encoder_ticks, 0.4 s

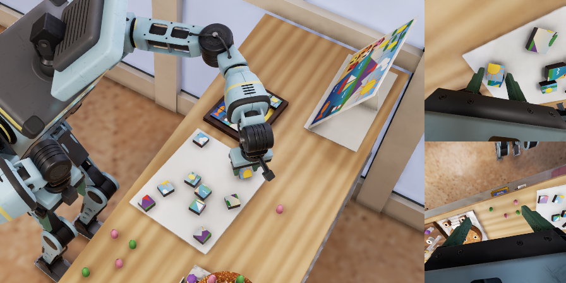R joints 153 58 -92 127 -59 100 -109, 357 -244 223, 0 0 -100, 0 100 0, 110. L joints 127 26 -105 69 -79 92 2, 600 217 44, -14 11 -98, -62 -78 1, 47. Torso joints 379. Base. Camera 1023 -700 1579, -29 50 -81, 82 57 5
3785,2710,1005,3492,1373,3191,812,110,3491,2345,856,2829,1154,3099,2073,47,379,0,0,2048

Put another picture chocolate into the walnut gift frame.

3785,2710,1005,3492,1373,3191,812,110,3488,2346,856,2829,1152,3096,2069,31,379,0,0,2048
